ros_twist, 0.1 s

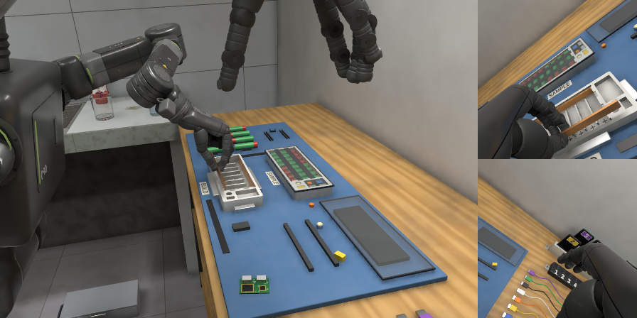R 445 -339 339, 0 0 -100, 100 0 0, 96, tips 15 -12 123, 21 106 124, 4 106 125, -13 107 122, -28 104 102. L 421 66 65, 7 -1 -100, -100 -6 -6, 0, tips 15 -40 124, 24 -53 125, 6 -54 125, -10 -43 56, -22 -42 51. Base. Camera 330 -665 407, 17 90 -41, 98 -21 -5

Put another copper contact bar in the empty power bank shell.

right_twist: {linear: {x: 0.000, y: 0.000, z: 0.000}, angular: {x: 0.00, y: 0.00, z: 0.00}}
right_gripper: {position: 0.096}
right_thumb: {thumb_x: 0.000, thumb_y: 0.000, thumb_z: 0.000}
right_index: {index_x: 0.000, index_y: 0.000, index_z: 0.000}
right_middle: {middle_x: 0.000, middle_y: 0.000, middle_z: 0.000}
right_ring: {ring_x: 0.000, ring_y: 0.000, ring_z: 0.000}
right_little: {little_x: 0.000, little_y: 0.000, little_z: 0.000}
left_twist: {linear: {x: 0.002, y: 0.036, z: 0.000}, angular: {x: 0.00, y: 0.00, z: -0.03}}
left_gripper: {position: 0.000}
left_thumb: {thumb_x: 0.000, thumb_y: 0.000, thumb_z: 0.000}
left_index: {index_x: 0.000, index_y: 0.000, index_z: 0.000}
left_middle: {middle_x: 0.000, middle_y: 0.000, middle_z: 0.000}
left_ring: {ring_x: 0.000, ring_y: 0.000, ring_z: 0.000}
left_little: {little_x: 0.000, little_y: 0.000, little_z: 0.000}
cmd_vel: {linear: {x: 0.000, y: 0.000}, angular: {z: 0.00}}
